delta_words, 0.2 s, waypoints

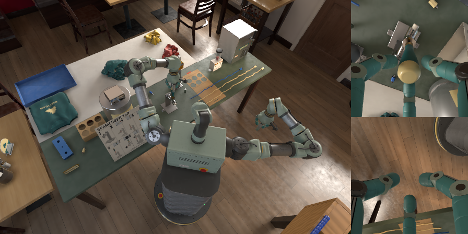R 586 1120 646, 0 100 0, -98 0 18, 31, tips 0 -24 147, 20 12 147, -20 12 146. L 15 1090 934, 0 100 0, 6 -1 -100, 37, tips 0 27 146, 23 -14 147, -23 -13 147. Base. Camera 1385, 2 85 53, 100 -3 0

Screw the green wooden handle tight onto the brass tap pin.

R right 0 tipaway 0 close 1t500501500i500500500m499500500 L right 0 tipaway 0 close 10t500495500i495503500m504502500 B500500500
